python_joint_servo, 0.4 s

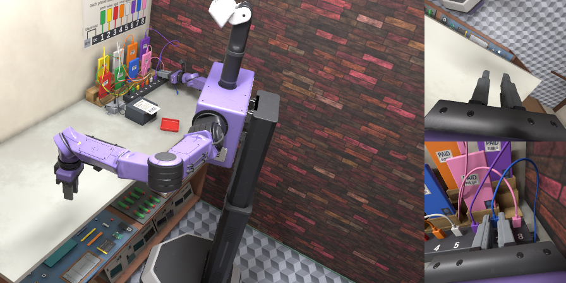R joints 165 138 30 61 133 27 -107, 457 -743 62, 93 -31 -21, -32 -95 0, 15. L joints 150 74 21 107 -52 -91 50, 450 420 200, 0 0 -100, 0 100 0, 24. Torso joints 823. Base. Camera 5 1332 1215, 3 -80 -59, -97 -17 18
right.servo_j([2.884, 2.415, 0.525, 1.071, 2.315, 0.467, -1.863])
right.gripper.move(0.015)
left.servo_j([2.611, 1.291, 0.368, 1.874, -0.915, -1.591, 0.875])
left.gripper.move(0.024)
torso.move(0.823)
base.move(0.000, 0.000, 0.000)

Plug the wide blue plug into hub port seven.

right.servo_j([2.948, 2.422, 0.494, 0.977, 2.343, 0.509, -1.953])
right.gripper.move(0.000)
left.servo_j([2.601, 1.276, 0.374, 1.871, -0.909, -1.583, 0.876])
